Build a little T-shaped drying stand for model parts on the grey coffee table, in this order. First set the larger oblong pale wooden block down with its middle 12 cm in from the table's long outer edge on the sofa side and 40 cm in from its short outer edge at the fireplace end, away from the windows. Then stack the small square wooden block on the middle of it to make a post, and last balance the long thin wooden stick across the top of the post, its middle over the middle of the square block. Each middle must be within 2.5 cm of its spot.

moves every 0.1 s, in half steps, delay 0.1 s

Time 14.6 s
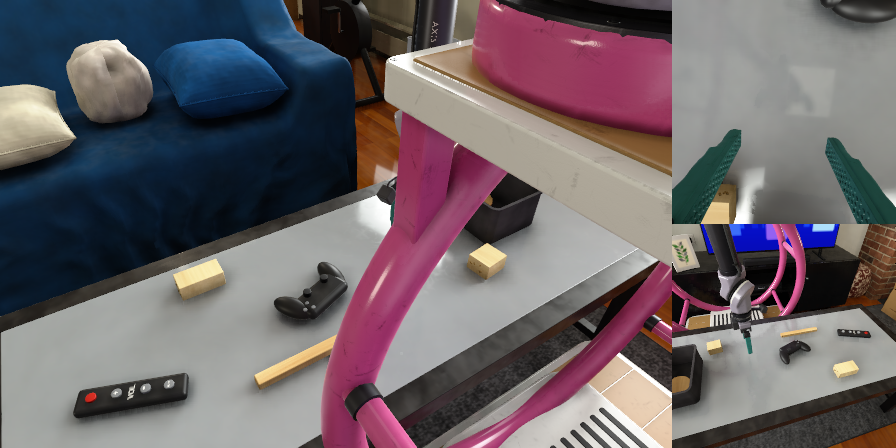C538 R535642417500600500440500580080e538483421

R611502510500496500500
R611502508
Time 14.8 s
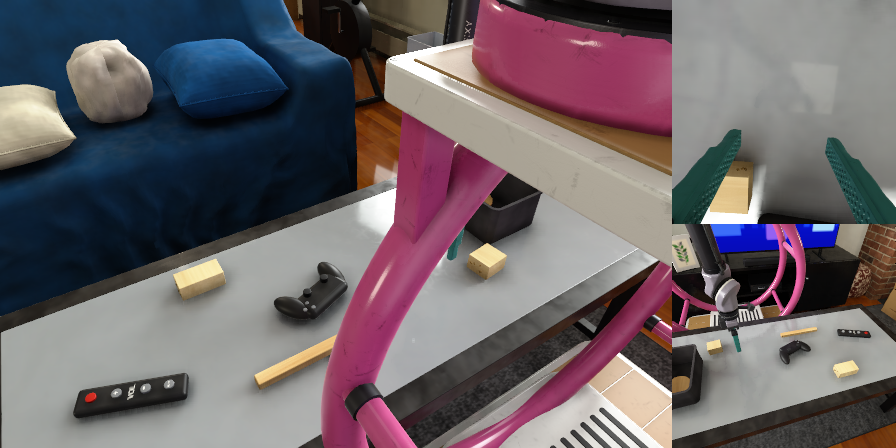C538 R547642418500600500439500579080e549483421

R607502509500498500500
R589512507500498500500
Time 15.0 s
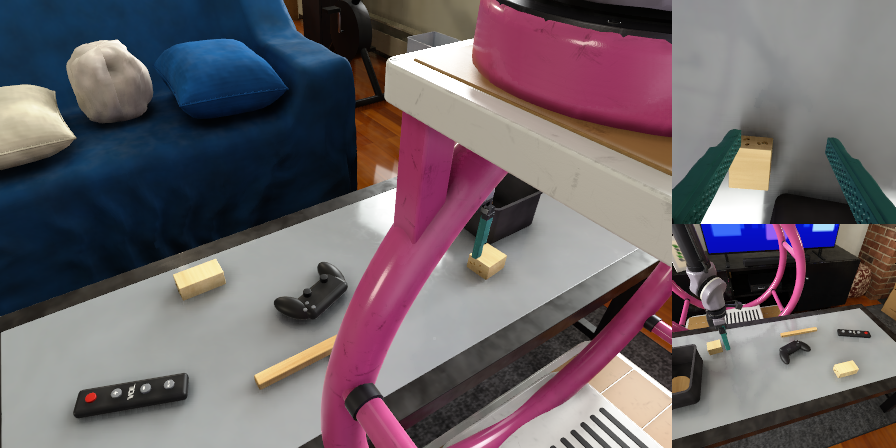C538 R559642419500600500438500578080e560483420

R565524505
R534520501
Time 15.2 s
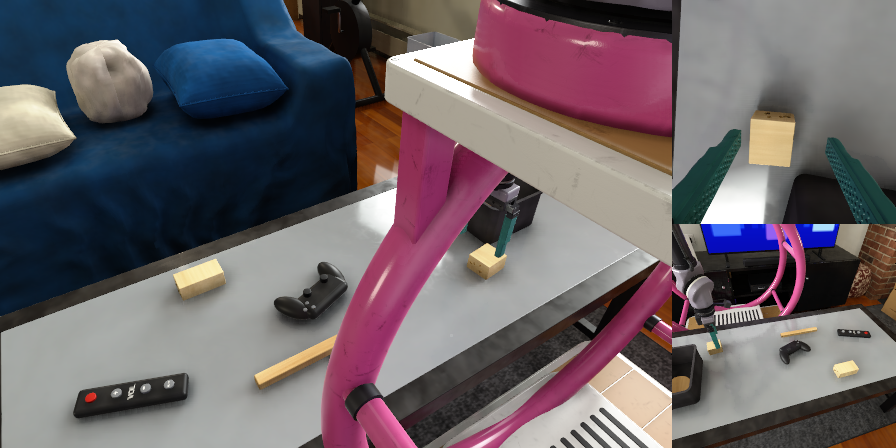C538 R569643420500600500437500578080e569484418

hold
hold
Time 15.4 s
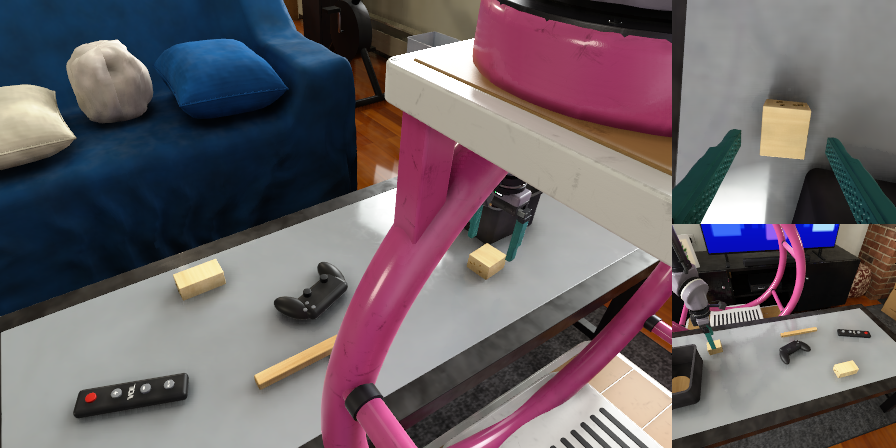C538 R573646421500600500437500578080e572486417

hold
R502522499
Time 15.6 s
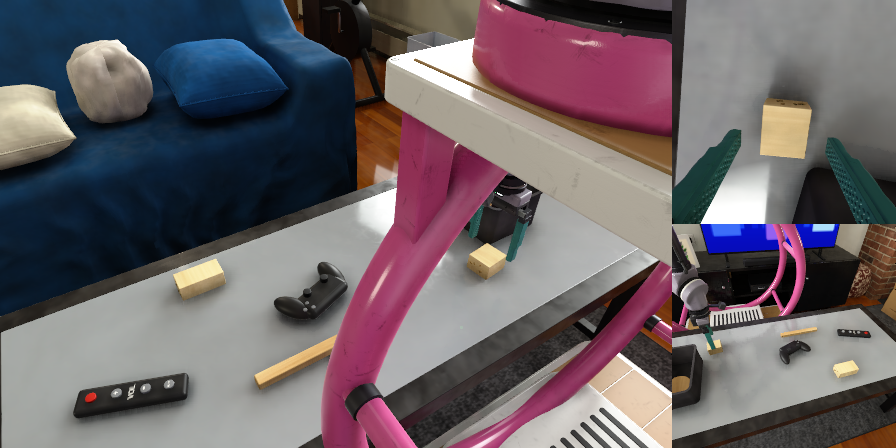C538 R573646421500600500437500578080e572486417

R501542502
R500548500500502500500
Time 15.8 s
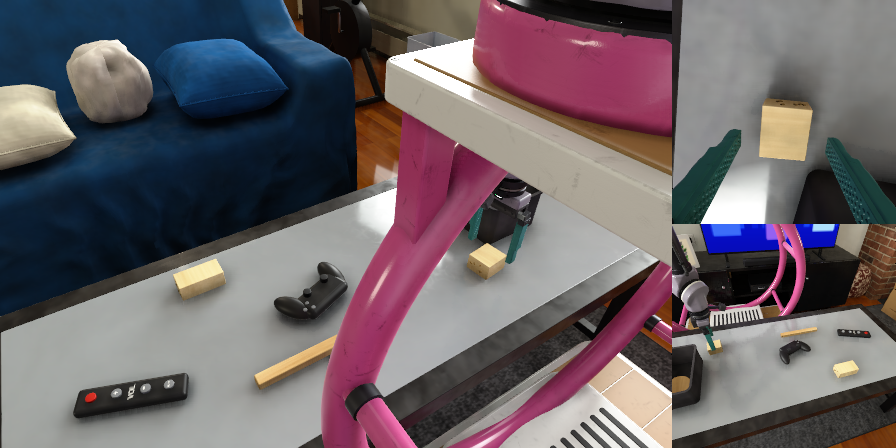C538 R573649421500600500437500578080e572488416

R500542500
R502536499
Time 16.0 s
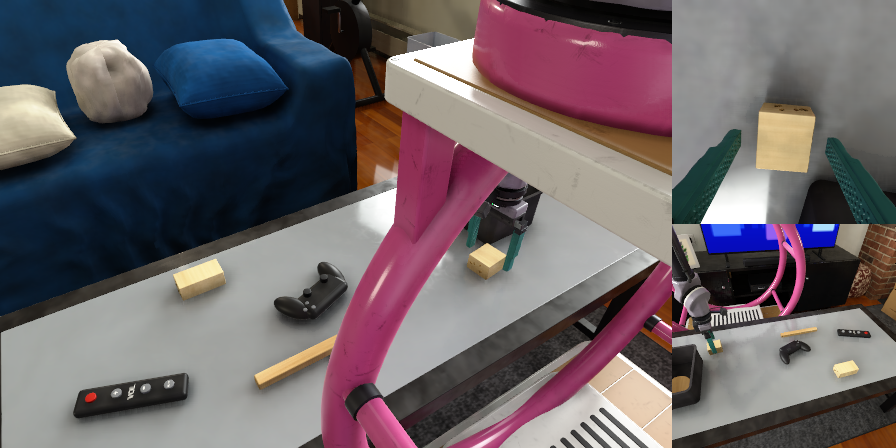C538 R573653421500600500438500578080e572493416

R500528500
hold
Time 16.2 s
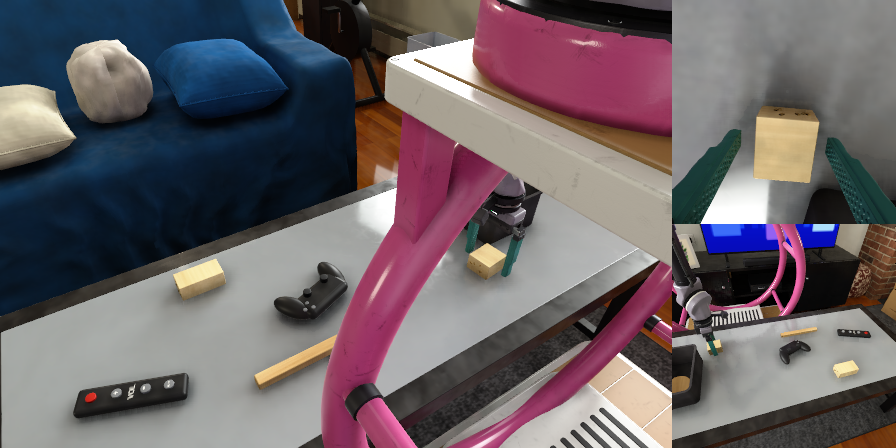C538 R573657421500600500438500578080e571497415

R500504500
hold
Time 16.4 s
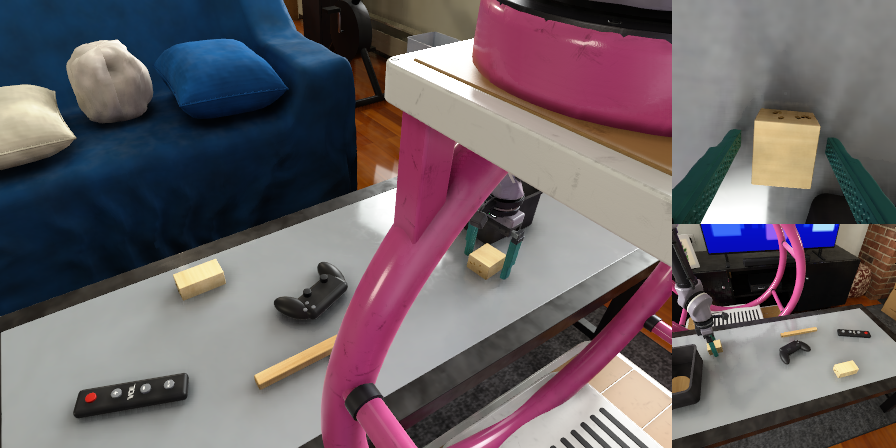C538 R573658421500600500438500578080e571499414

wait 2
R502502499500500500460
R502502499500500500460
R500502500500500500460
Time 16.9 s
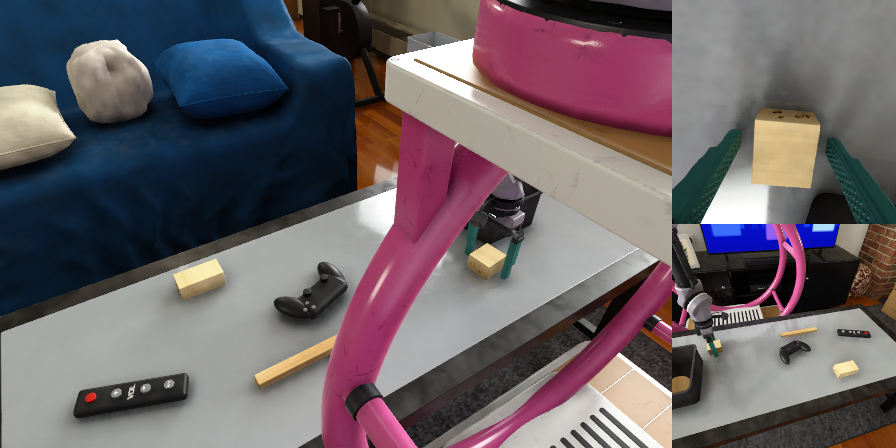C538 R573658421500600500438500578080e571499414

R500502500500500500460
R500502500500500500490
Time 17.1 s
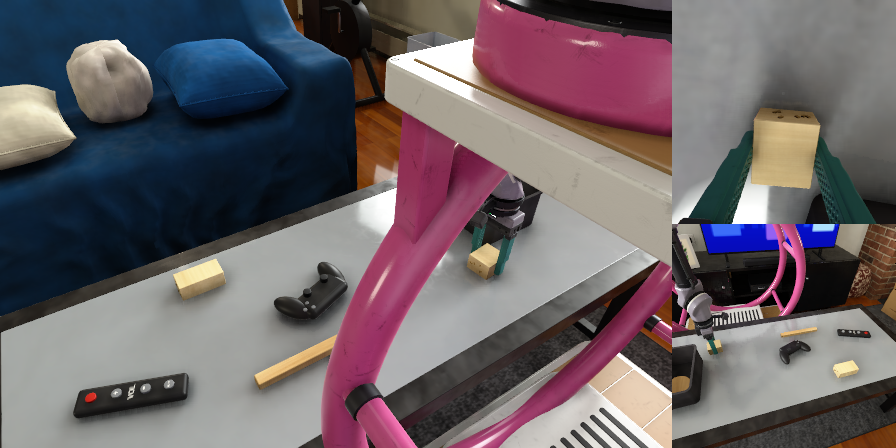C538 R573658421500600500438500578049e571499414

R502502499500500500490
R502500499501500502490
hold
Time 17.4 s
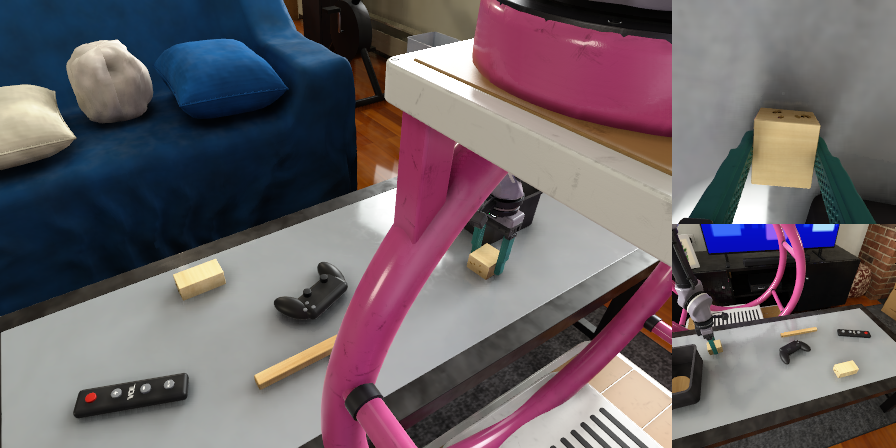C538 R573658421500600500438500578049e572499414

R500502500500500500500
hold
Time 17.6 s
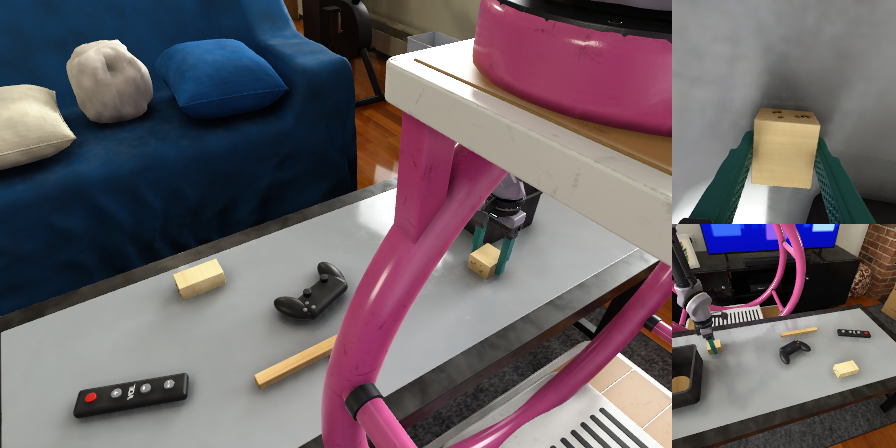C538 R573658421500600500438500578049e572499414

hold
hold
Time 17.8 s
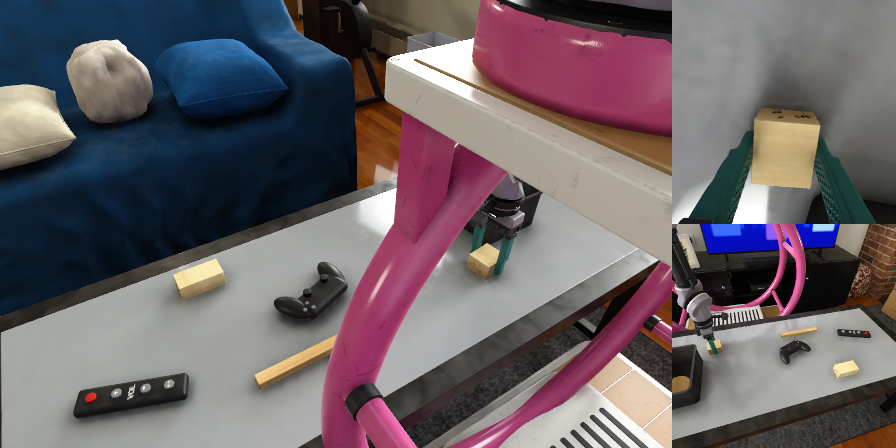C538 R573658421500600500438500578049e571499414

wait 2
R500476500
R497448499
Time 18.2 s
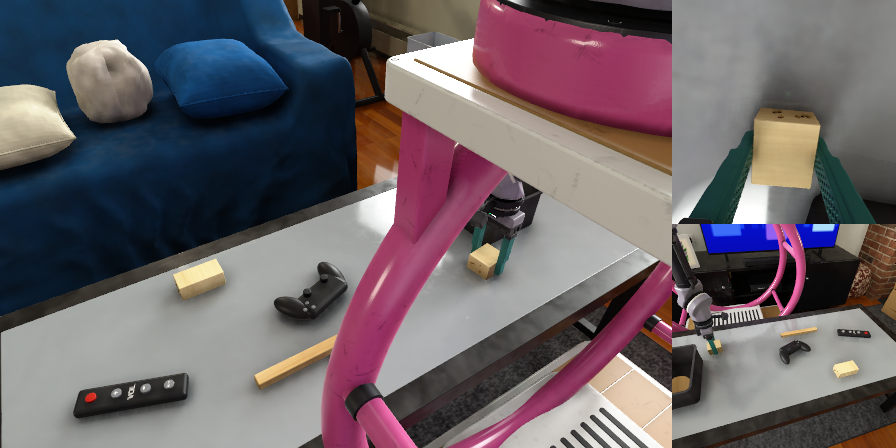C538 R573658421500600500438500578049e571499414

R482426498
R460422495500502500500
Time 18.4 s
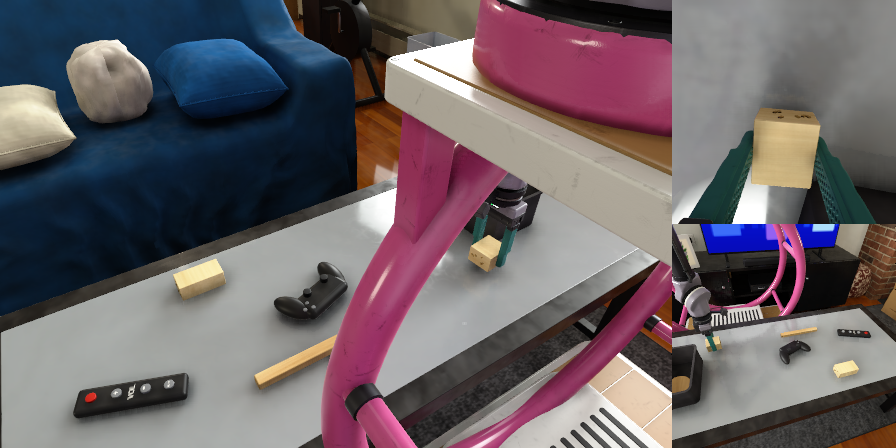C538 R572648421500600500438500578049e571489417

R432438494
R410462491
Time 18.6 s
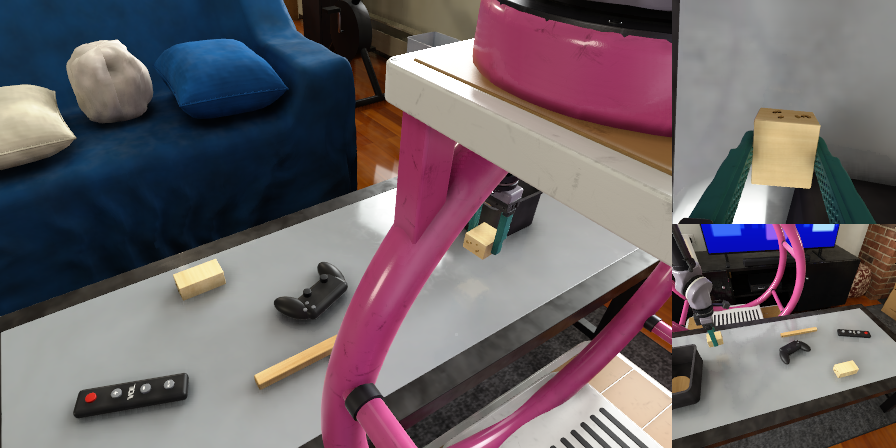C538 R567642420500600501439500579049e568484418

R399482489500502500500
R395494490
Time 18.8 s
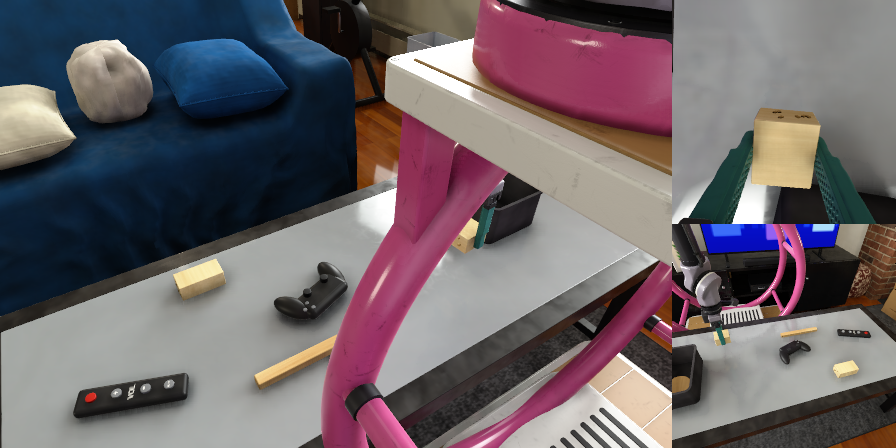C538 R554638419500600500439500579049e554479421

R395500490500502500500
R395502490498502501500e407492501
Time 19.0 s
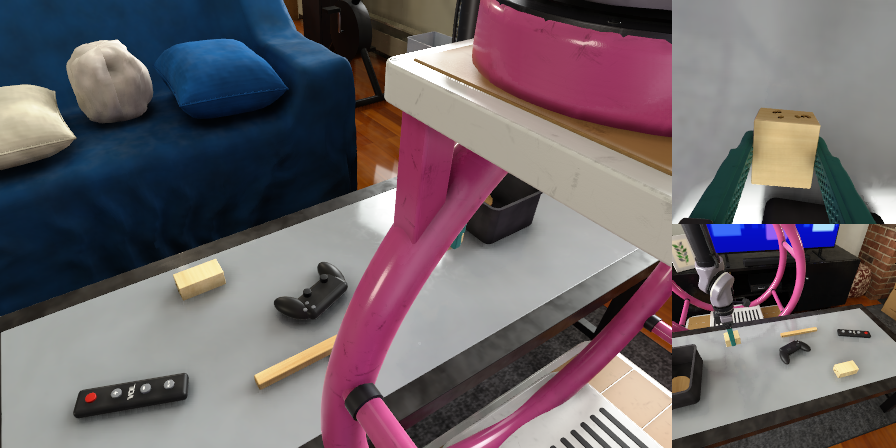C538 R545638418500600500439500580049e549479422

R395502490500502500500
R393502491501504502500
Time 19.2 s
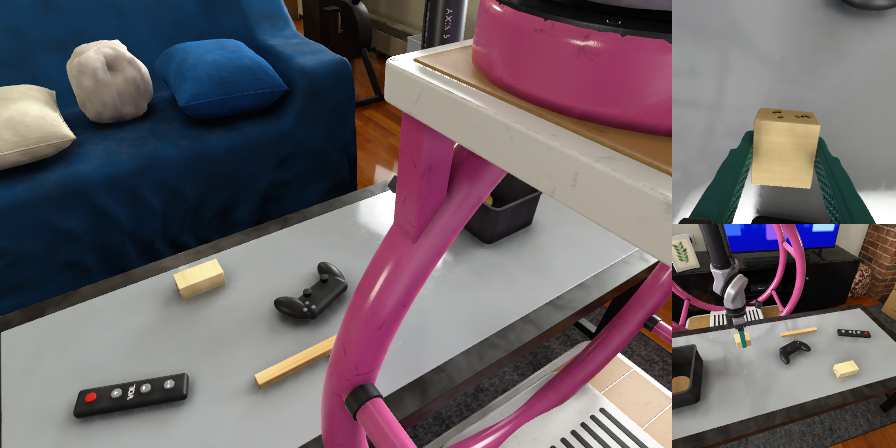C538 R531638417500600500440500580049e533479421

R392502489
R395500490500502500500
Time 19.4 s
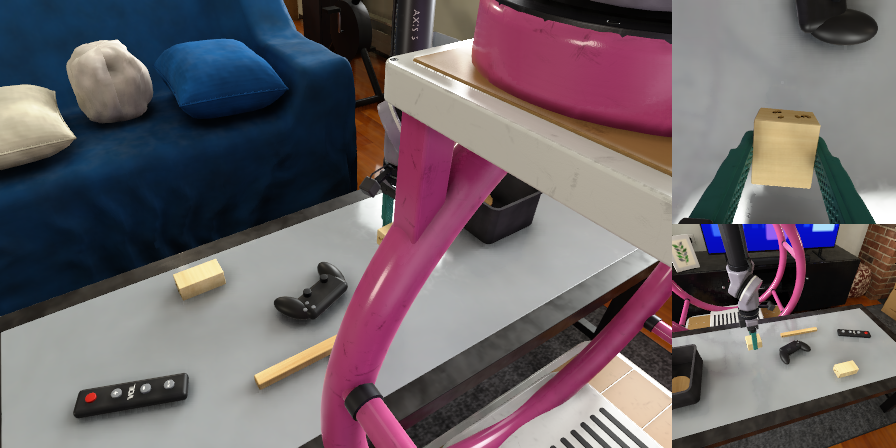C538 R519638416500600500442500581049e522479420

R395500490500502500500
R395500490500502500500
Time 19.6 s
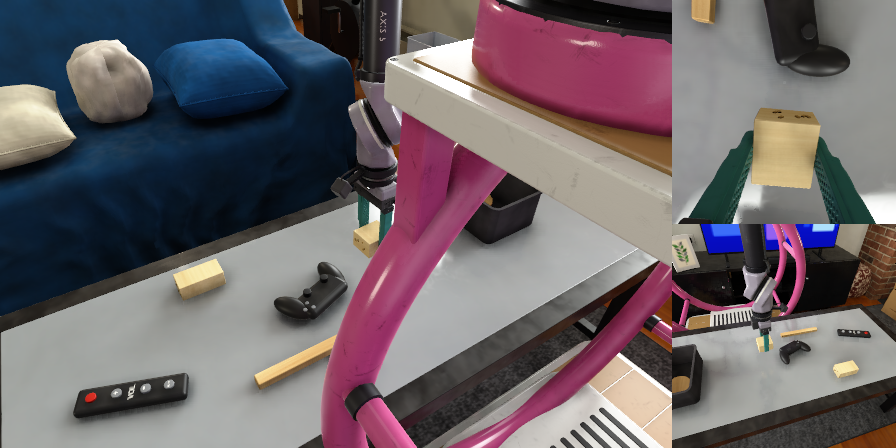C538 R511638415500600500442500581049e516479419

R395502490500502500500
R395502490500502500500
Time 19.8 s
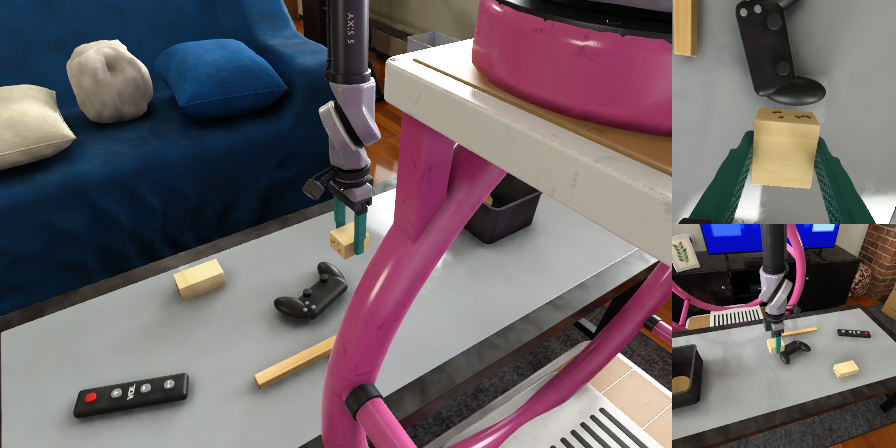C538 R499638414500600500443500582049e505479416

R395500490500502500500
R395500490
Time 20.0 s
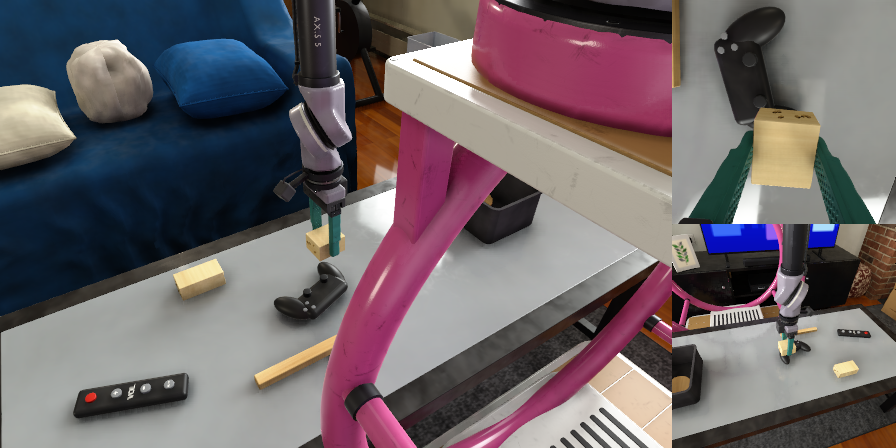C538 R485638413500600500443500582049e489479408

R395500490501502502500
R395500490501504502500
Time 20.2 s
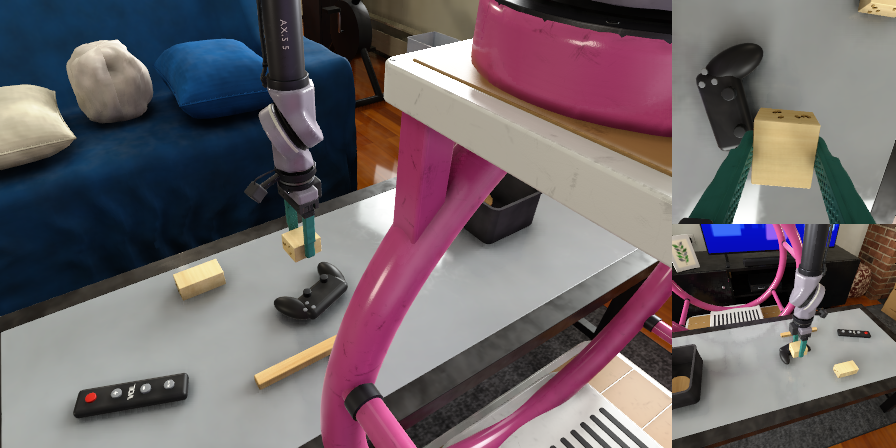C538 R473638412500600500444500583049e480479403

R395500490
R395502490500502500500e414506424
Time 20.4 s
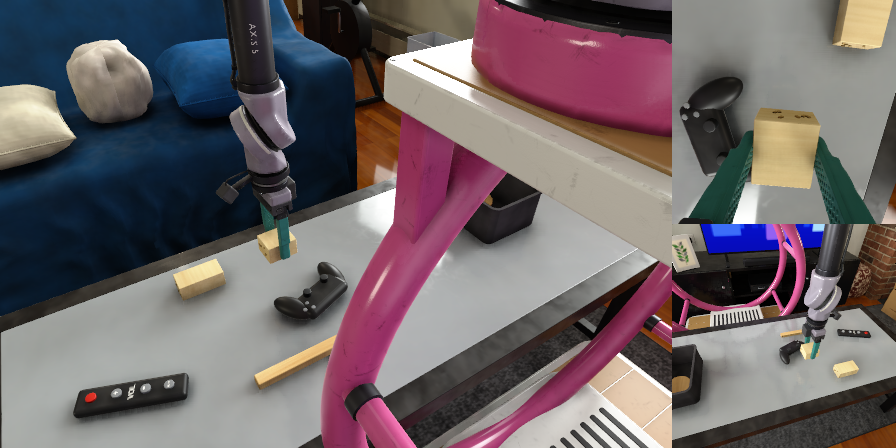C538 R465638411500600500445500583049e476479400

R395502490500502500500e417510419
R394500488e428514421
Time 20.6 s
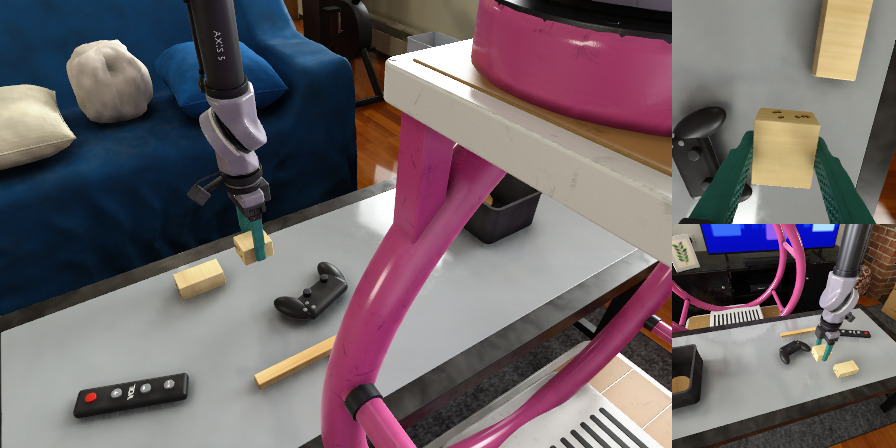C538 R453638410500600500446500584049e466481392

R395502490502502499500e440520426
R401508490e453528432
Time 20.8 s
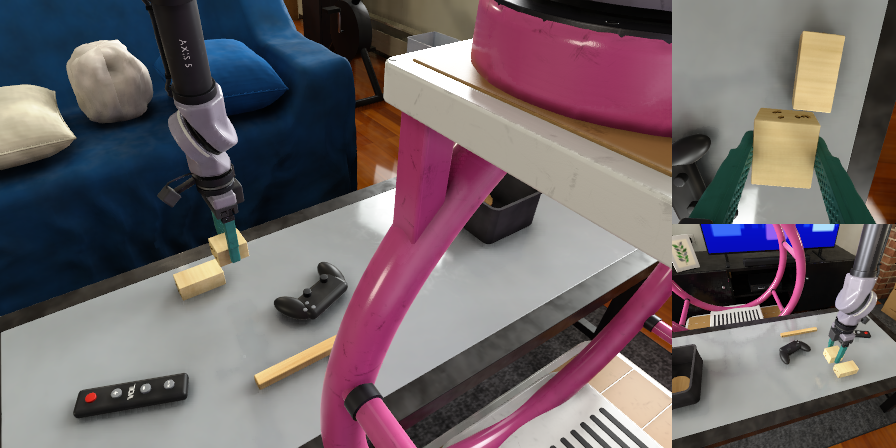C538 R442638409500600500446500584049e459483383

R423520493501502502500e469538447
R452530496e486544467
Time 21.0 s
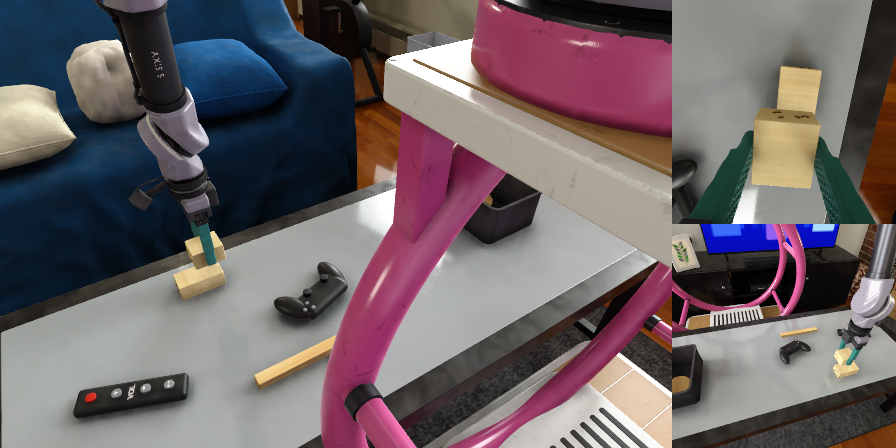C538 R431639408501600500447500585049e453487375

R478524499e497526486
R494508500e499504498
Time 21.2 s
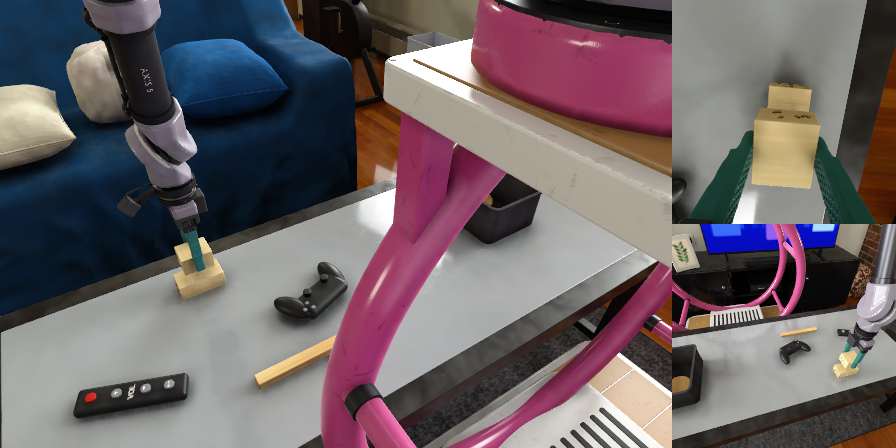C538 R427643407500600500447500585049e451494370

Re501492502
hold
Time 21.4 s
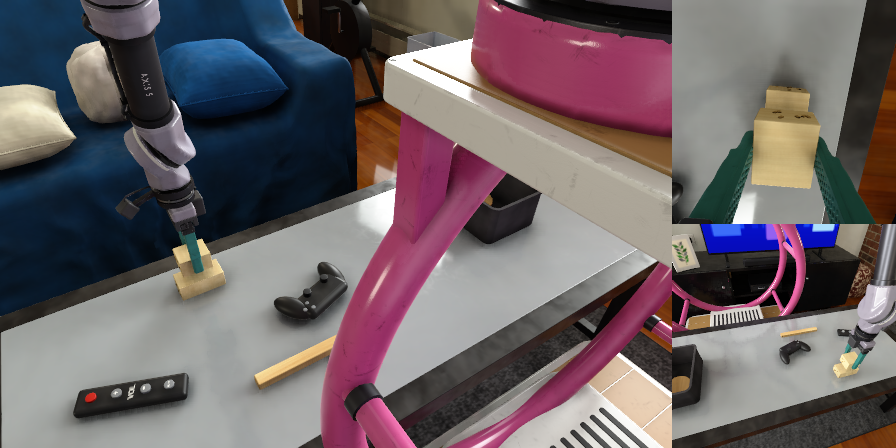C538 R427643407500600500447500585049e451494370

hold
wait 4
R503518501
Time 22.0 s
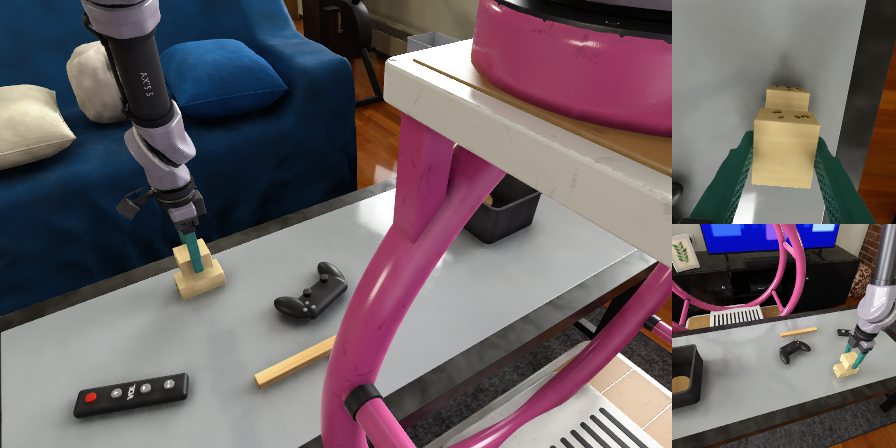C538 R427643408500600500447500585049e451494370

R503536501
R502534499
